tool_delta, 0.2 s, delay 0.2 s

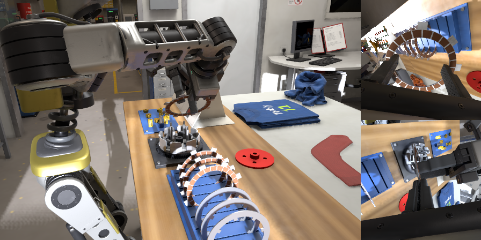R 27 201 670, -17 70 69, -16 -71 68, 2. L 15 244 719, 17 70 -69, 40 59 70, 81. Base. Camera 468, -1 37 93, 100 2 0

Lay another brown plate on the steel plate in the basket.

R500500500500500500520 L499500500500500500501 B500500500
